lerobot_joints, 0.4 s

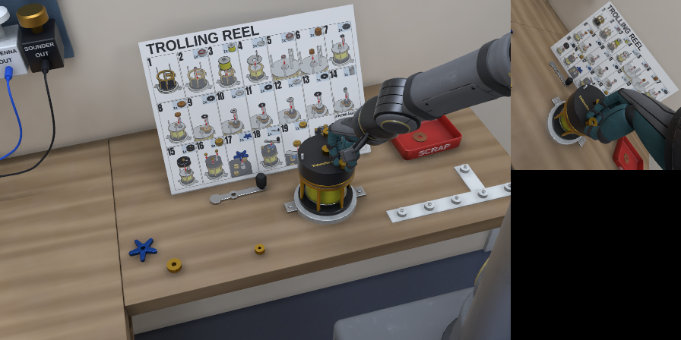R joints 63 18 75 132 -63 13 49, 446 76 960, -1 0 -100, 97 25 -2, 10, tips 11 27 104, 20 49 105, 5 51 105. Torso joints 578. Base. Camera -220 350 1658, 70 -13 -70, -23 -97 -6
{"j1.pos": 63.5, "j2.pos": 17.7, "j3.pos": 74.5, "j4.pos": 132.4, "j5.pos": -63.0, "j6.pos": 12.8, "j7.pos": 49.0, "grip.pos": 12, "thumb_x.pos": 10.6, "thumb_y.pos": 27.4, "thumb_z.pos": 104.0, "index_x.pos": 20.4, "index_y.pos": 48.6, "index_z.pos": 105.2, "middle_x.pos": 4.8, "middle_y.pos": 50.9, "middle_z.pos": 104.6, "t1.pos": 578.3, "forward.pos": 0.0, "left.pos": 0.0, "turn_left.pos": 0.0}

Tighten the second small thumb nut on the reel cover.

{"j1.pos": 29.4, "j2.pos": 16.2, "j3.pos": 55.3, "j4.pos": 126.3, "j5.pos": -70.6, "j6.pos": 46.0, "j7.pos": 109.0, "grip.pos": 0, "thumb_x.pos": 15.6, "thumb_y.pos": 42.4, "thumb_z.pos": 100.1, "index_x.pos": 18.9, "index_y.pos": 42.5, "index_z.pos": 103.2, "middle_x.pos": 4.7, "middle_y.pos": 44.4, "middle_z.pos": 102.0, "t1.pos": 577.9, "forward.pos": 0.0, "left.pos": -0.2, "turn_left.pos": 0.0}
